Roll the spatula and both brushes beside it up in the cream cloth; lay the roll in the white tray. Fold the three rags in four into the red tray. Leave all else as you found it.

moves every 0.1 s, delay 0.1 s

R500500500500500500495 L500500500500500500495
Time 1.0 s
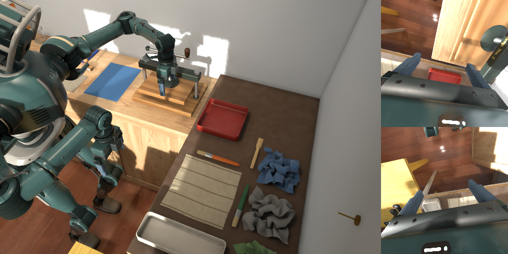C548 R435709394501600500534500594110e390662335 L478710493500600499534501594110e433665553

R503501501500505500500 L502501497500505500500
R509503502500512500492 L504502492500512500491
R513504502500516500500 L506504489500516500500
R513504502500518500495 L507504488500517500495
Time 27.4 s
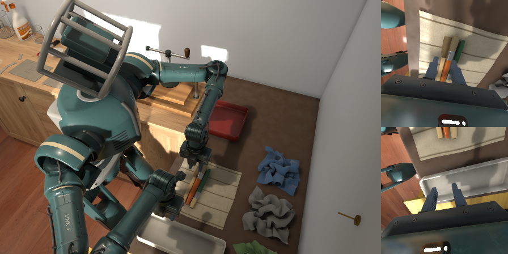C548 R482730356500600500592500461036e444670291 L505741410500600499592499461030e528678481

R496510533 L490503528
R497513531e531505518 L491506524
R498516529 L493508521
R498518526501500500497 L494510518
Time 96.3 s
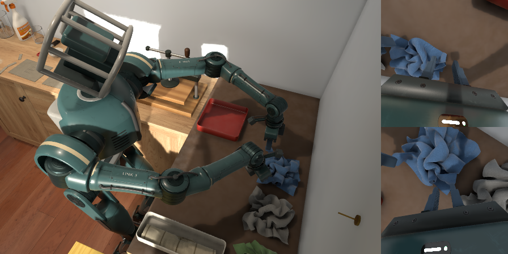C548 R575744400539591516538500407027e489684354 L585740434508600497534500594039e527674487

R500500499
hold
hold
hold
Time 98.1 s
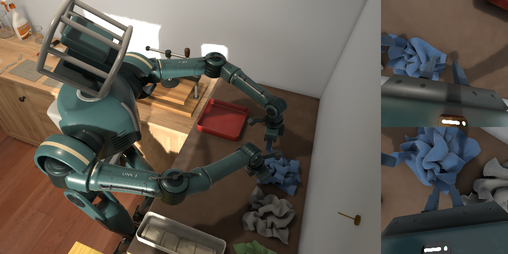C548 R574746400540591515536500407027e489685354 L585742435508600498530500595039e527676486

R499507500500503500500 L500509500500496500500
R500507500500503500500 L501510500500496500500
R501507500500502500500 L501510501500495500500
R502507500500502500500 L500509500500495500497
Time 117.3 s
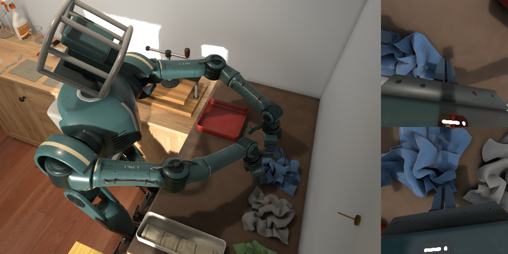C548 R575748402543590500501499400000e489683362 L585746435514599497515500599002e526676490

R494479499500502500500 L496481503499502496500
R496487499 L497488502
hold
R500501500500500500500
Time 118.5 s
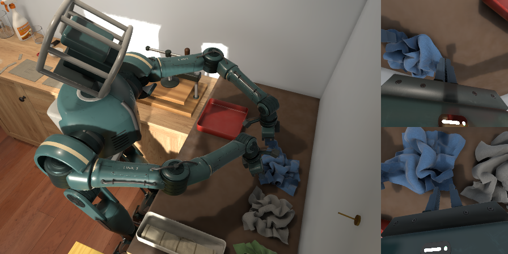C548 R575747402544590498497499400031e489683362 L584740436518598496518501598002e525674494

R505511499
R504511500500501500500
R503511500501502500500
R502511500501502500500
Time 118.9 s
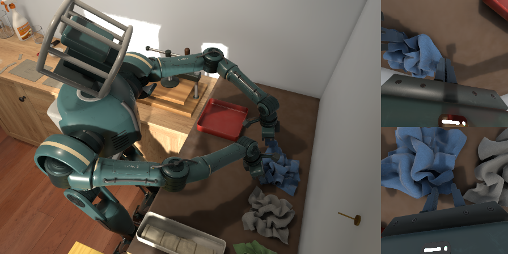C548 R577751401543590497495499400032e489686367 L584740436518598496518501598002e525674494

R502507500
hold
R500503500
hold
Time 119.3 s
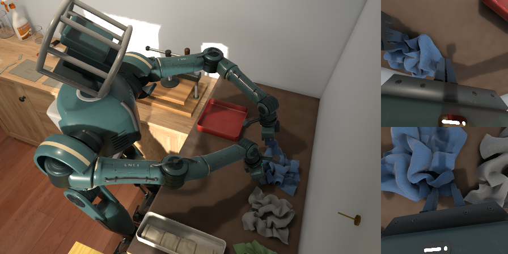C548 R577753401544590497494500400032e488687368 L584740436518598496518501598002e525674494

hold
hold
R495503501500500502500 L496501502
R490503502500500504500 L492501504500501501500
R486503502500500506500 L489501505
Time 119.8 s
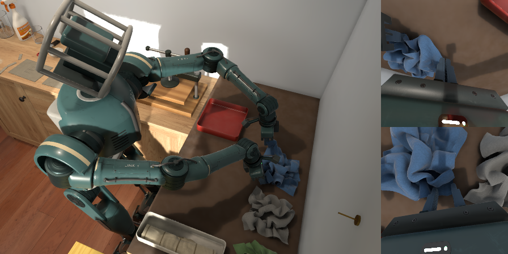C548 R575753402541591497494500400032e488687367 L581740437517598496518501598002e524674496

R484503503500500506500 L488501504500501501500
R483504503500500507500 L487502505501501502500
R483504503500500507500 L487502505501501502500
R482504503500500507500 L487502506500501502500
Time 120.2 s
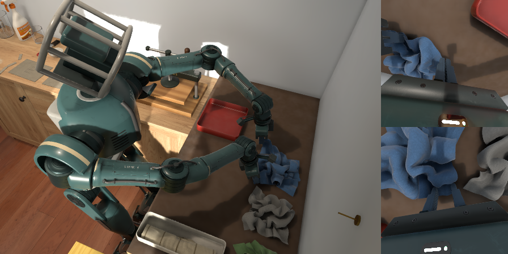C548 R569753403534594498494500400032e489686364 L576741439515599496520500598002e523674500

R482504503500500508500 L487502506500501502500
R481504503500500508500 L486502506501501501500
R481504503500500508500 L486502505501502501500
R481503503500500508500 L486502505
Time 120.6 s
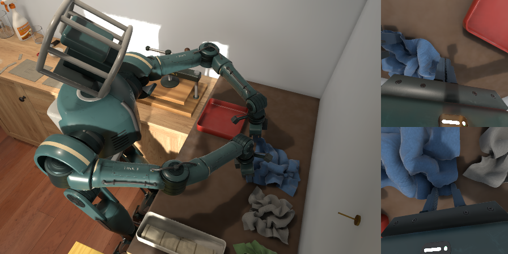C548 R562753405524597498494500400032e489686362 L570741442514599497522500598002e521674504

R481503503500500508500 L486502506500501502500
R481503503500500507500 L487502506500501502500
R482503503500500507500 L487502505501501502500
R482503503500500507500 L486502506501501502500e495497509
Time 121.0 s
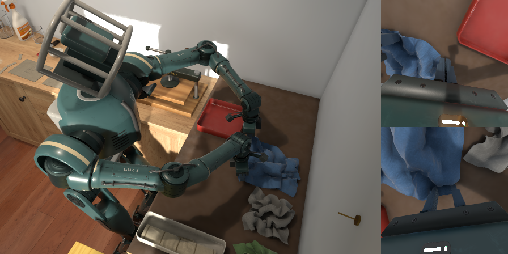C548 R554754406513599499494500400032e489686361 L563742445511599498523500597002e519675508

R482503503500500508500 L486502506e495495509
R483503502500500507500 L488501505500501501500e495498508
R484503503500500506500 L488502504500502501500
R485503502500500506500 L489502504500502501500
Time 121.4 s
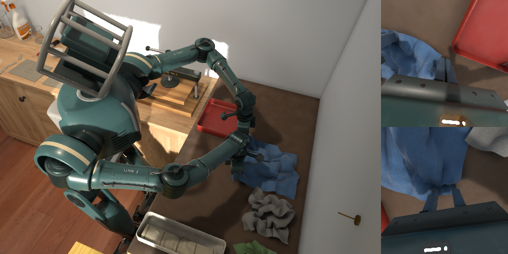C548 R547754408504600499493500400032e489686360 L558743447510600497525500597002e517674512

R486503502500500506500 L490502505501501501500
R491503501
L499500501500500501500
L500500500
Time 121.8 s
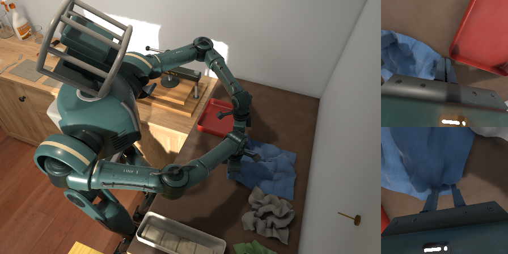C548 R544754408501600500493500400032e489686359 L556743448508600498525500597002e516674513

hold
hold
R498504499
R498504499500500501493
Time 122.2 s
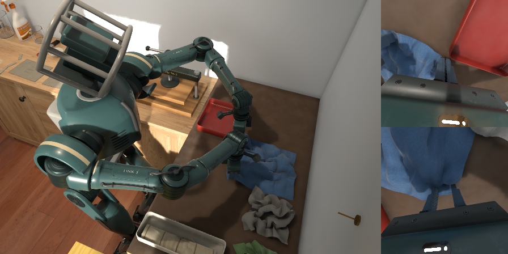C548 R544754408501600500493500400032e489686359 L556743448508600498525500597002e516674513

hold
R499505499
hold
R499505498499500501496
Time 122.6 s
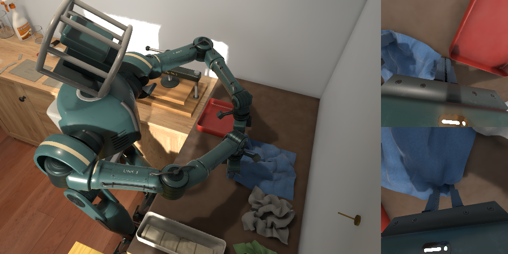C548 R544754409501600500493500400025e489686359 L556743448508600498525500597002e516674513

hold
R499505498499500501493
hold
R499505498499500500495
